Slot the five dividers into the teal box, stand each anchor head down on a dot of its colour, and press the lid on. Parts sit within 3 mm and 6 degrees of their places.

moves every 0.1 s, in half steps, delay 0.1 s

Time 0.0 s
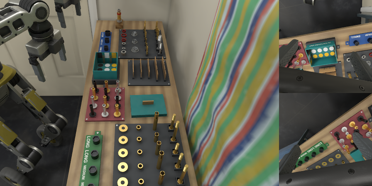C547 R430632396500600500536500593110e383589343 L428631478500600500536500593110e394587540

hold
B505500504
B516500513
B531501524
B545501533
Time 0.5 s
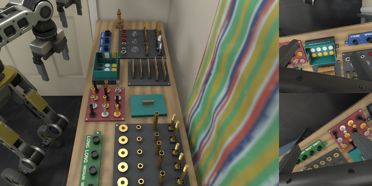C547 R438632397500600500532500595110e393589342 L433630479501600500533499595110e396587540

R504502501 L504502501 B553502539
B554502541
B550502539
B542501533
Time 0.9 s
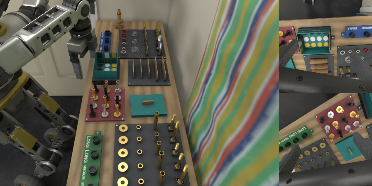C547 R464632403500600500520500598110e426589343 L449631483500600500521500598110e405587539

B529501522
B513500510
R496498499
hold
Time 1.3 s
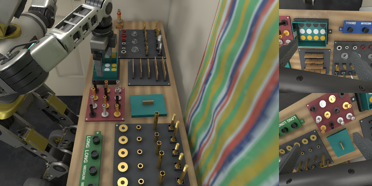C547 R473632405500600500516500599110e437589344 L455631485500600500517500599110e409587539

hold
hold
hold
hold
hold
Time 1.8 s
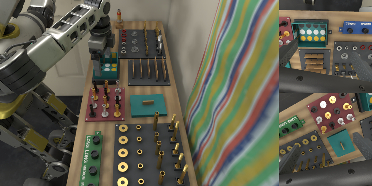C547 R473632405500600500516500599110e436589344 L454631485500600500517500599110e408587539

L504498503498496500500
L509496509494490497500
L517494519492484497500
L524494528489476494500
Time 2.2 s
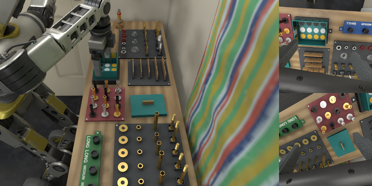C547 R473632405500600500516500599110e437589344 L456630487502600497510503599110e408590541

L529494535485470494500e487536522
L534494542481464495500e487542522
L539498548476458496500e490554525
L544506555474454498500e496564526
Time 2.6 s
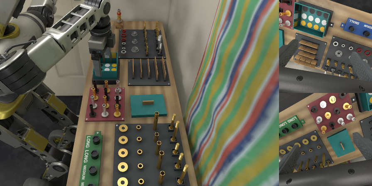C547 R473632405500600500516500599110e437589344 L464629496508598483483518597110e405600546

L548516558471450502500e503570523
L552526556471448506500e513578518
L555538551470450510500e525582512
L559550541470452514500e533584507
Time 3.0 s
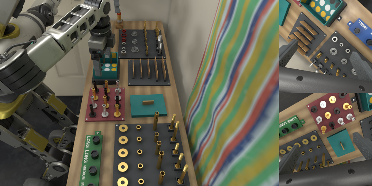C547 R473632405500600500516500599110e437589344 L475634508514593465448537577110e408617550

L563560526471454520500e545584499
L568568508474458524500e559578487
L572572491480464527500e573566474
L575570471485468530500e578554465
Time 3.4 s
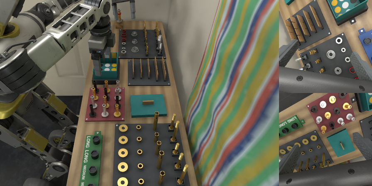C547 R473632405500600500516500599110e437589344 L490649511512586451420538547110e421634547

L574564452491472531500e585538456
L570556438500476530500e589526447
L567546429508478529500e590512439
L564534425514480526500e585498434
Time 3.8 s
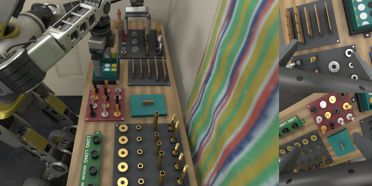C547 R473632405500600500516500599110e437589344 L506661498500587451406517530110e440641535

L558520426521482521500e579484431
L553506431526482516500e571472430
L548496438529482510500e558462434
L543486446529484506500e550454435
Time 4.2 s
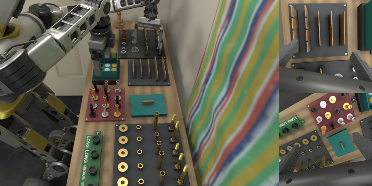C547 R473632405500600500516500599110e437589344 L518663483493594467402499518110e456635520

L537478455530484502500e540458437
L532472464531484499500e533458444
L528470474527484496500e524460449
L523470481523486493500e518464458
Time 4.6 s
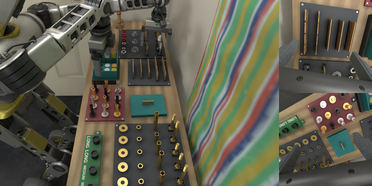C547 R473632405500600500516500599110e437589344 L525658474496599488400496504110e464625506

L516472486521488495500e511468465
L512476490515490494500e510472475
L509486493509494495500
L505494497504498499500
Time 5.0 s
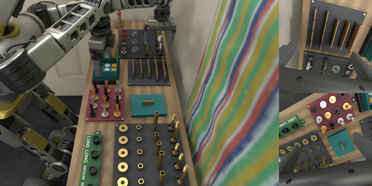C547 R473632405500600500516500599110e437589344 L528653472500600500400500497110e466620501

L502498500
hold
hold
R493500481 L500520500500500500474
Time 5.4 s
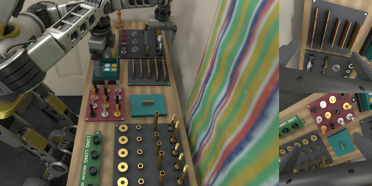C547 R473632405500600500516500599110e437589344 L529652472500600501400500497110e466619500

R482500457 L500544500500500498460
R476500434 L498566500500500500460
R470500419 L498578500500498500465
R467500412 L500576500
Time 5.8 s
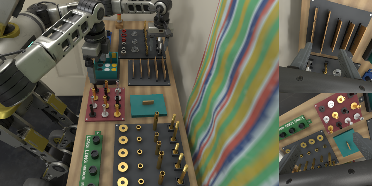C547 R468632392500600500516500599110e431590331 L528666472500600501400500496035e465626503

R465500410e446514427 L500562500
R463500408e442516431 L500546500
R463500408e441522433 L500532500
R465500408e440524439 L500516500
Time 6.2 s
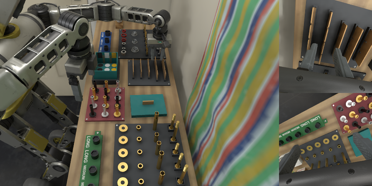C547 R460632371500600500516499599110e418595315 L529676472500600501400500496035e465631504

R465500410e438528444
R465500410e435530450
R465500410 L500500500
R465500412
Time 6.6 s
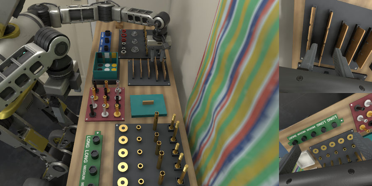C547 R452632351500600501516499599110e404602303 L528677472500600501400500496035e465632504

R468500416
R476500434
R483500453
R492500474
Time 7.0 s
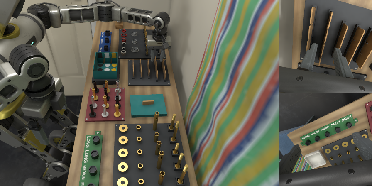C547 R446632336500600501516499599110e393608298 L528677472500600501400500496035e465632504

hold
hold
R500500502
L502502500500500500495
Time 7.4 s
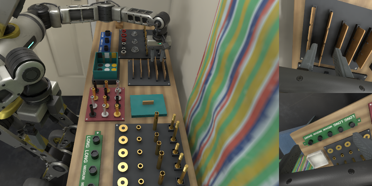C547 R446632335500600500516500599110e393608297 L528677472500600501400500496035e465632504

L502518500
L502536502500502500500
L504542503498502500500
L502538502
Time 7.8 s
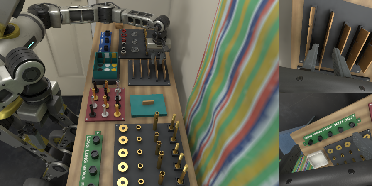C547 R446632335500600500516500599110e393608297 L529684472500600500400500496030e464635504

L500532500
L500528500
L500516500
L500506500
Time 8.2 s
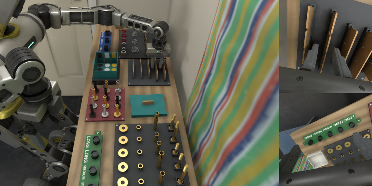C547 R446632335500600500516500599110e393608297 L529689472500600500400500497030e464637504

hold
L500500500500500500470
hold
hold
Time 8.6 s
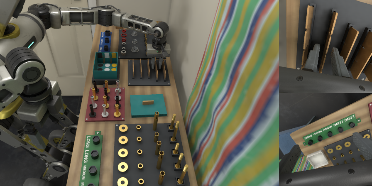C547 R446632335500600500516500599110e393608297 L529689472501600500400501497002e464637504

hold
hold
hold
L500478500
L496454499
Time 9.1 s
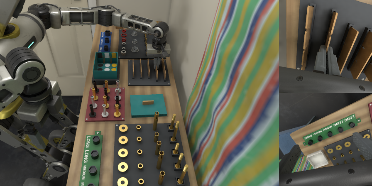C547 R446632335500600500516500599110e393608297 L529689472500600500400500497002e464636504

L476438498
L454434497502500500500
L430448498
L410466495502500502500
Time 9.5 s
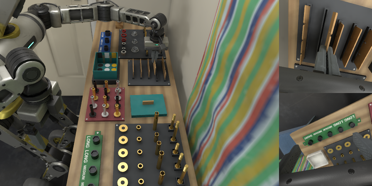C547 R446632335500600500516500599110e393608297 L522676472501600501400501497002e461632512

L402476495502500502500
L400476493502500502500
L400476493504500503500e469482544
L400476495e470472540
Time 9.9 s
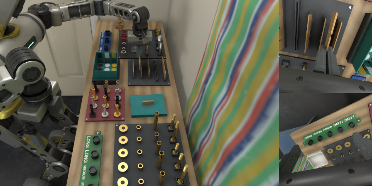C547 R446632335500600500516500599110e393609297 L500670471501600502400501497002e453631524

L400476495502500502500
L400478495502498502500
L400478493504498503500
L402478493e477474519
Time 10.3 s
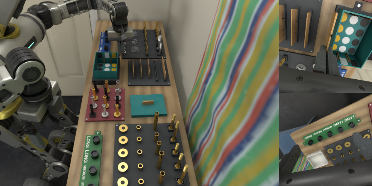C547 R446632335500600500516500599110e393609297 L478665470501600504400501496002e447628531

L412488495502500502500e479476521
L428504495e484488514
L458520496
L484528498
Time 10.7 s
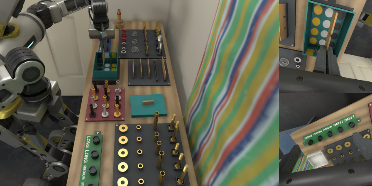C547 R446632335500600500516500599110e393608297 L461664469501600506400501496002e444625534

L496522499
hold
hold
hold
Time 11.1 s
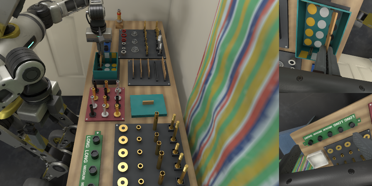C547 R446632335500600500516500599110e393608297 L460667469500600506400500496002e443626534

L500504498502500498500
L501510496
L500514498
L500516498
L500516498
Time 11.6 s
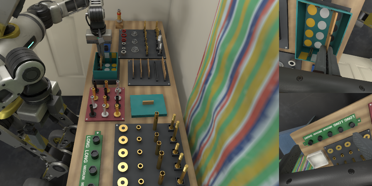C547 R446632335500600500516500599110e393608297 L460670468501600507400501496002e444627534

L500516498
L500516498
L500516500498500500500
L500518502492500501500
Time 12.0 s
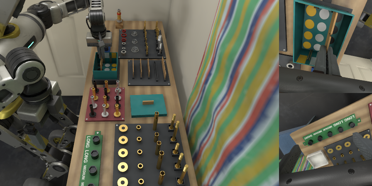C547 R446632335500600500516500599110e393608297 L460673468501600507400501496002e444628534

L499520504488500500500
L500520502
L500522500
L502526500
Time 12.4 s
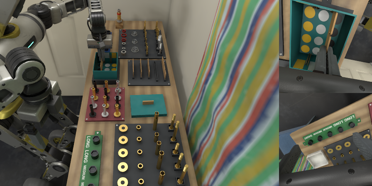C547 R446632335500600500516500599110e393608297 L460678468501600501400501496002e440630537

L502528500
L500528500498500500500
L500528500
L500528502
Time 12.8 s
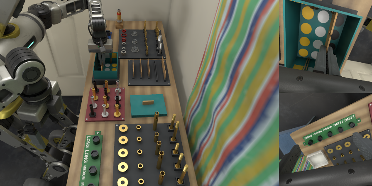C547 R446632335500600500516500599110e393608297 L460684468501600500400501496002e440632537

L500526500
L500520500
L500514500
L500508500
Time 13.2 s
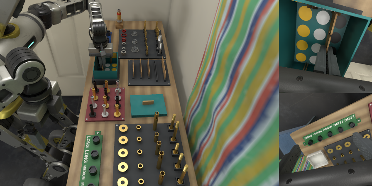C547 R446632335500600500516500599110e393608297 L460689468501600500400501496002e439634537

L500506500
hold
hold
L500506500500500500512
hold
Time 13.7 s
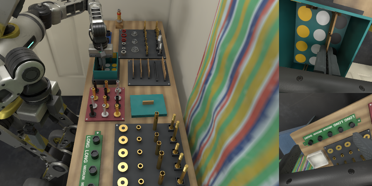C547 R446632335500600500516500599110e393608297 L460689468501600500400501496010e439634537

L500504500
hold
L500486500
L500466500
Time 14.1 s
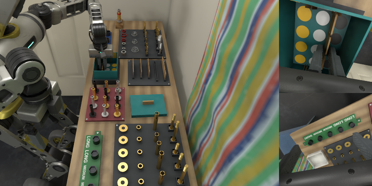C547 R446632335500600500516500599110e393608297 L460689468501600500400501496014e439634537

L500448500
L502440500
L526446502500500500503
L562462503
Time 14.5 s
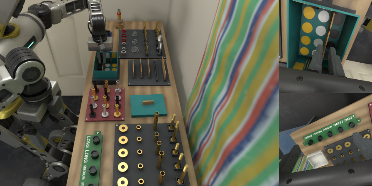C547 R446632335500600500516500599110e393608297 L462677468501600500400501496014e440630537

L589478503502500500506e530486478
L600488505e535490471
Re498494502 L604494505500500500503
L606498506
